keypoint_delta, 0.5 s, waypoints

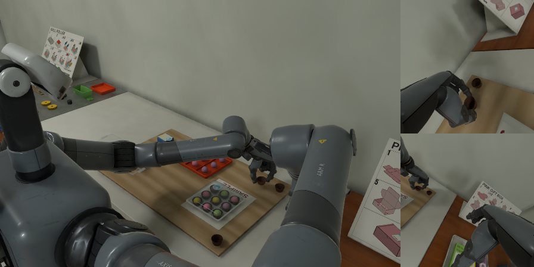R 230 508 583, -1 100 -1, 81 1 59, 96, tips 17 -13 122, 29 106 123, 6 107 125, -18 107 121. L 202 704 943, -1 100 0, -95 -1 -32, 16, tips 16 -22 124, 25 -66 125, 6 -44 73, -13 -41 65. Camera 750, 0 49 87, 100 1 0

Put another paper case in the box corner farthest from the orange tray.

R500500500 L411462524504501502496501499t500499500i500502500m500500499r500500499
